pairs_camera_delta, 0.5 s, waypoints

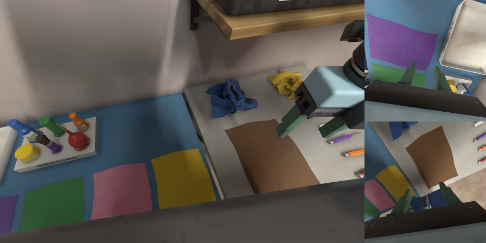R 222 15 286, 0 55 84, 100 1 0, 70. L -537 176 336, 0 57 82, -26 -79 55, 45. Base. Head -8 56. Camera 478, 0 -56 -83

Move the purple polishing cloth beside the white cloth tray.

R: position x=+0 y=+1 z=-1 rotation rx=+0.1 ry=+0.0 rz=+0.0 | L: position x=+0 y=+1 z=-1 rotation rx=+0.1 ry=+0.0 rz=+0.0 | base forward=-88 left=-3 turn_left=+0.0 | head pan=-0.1 tilt=-0.1
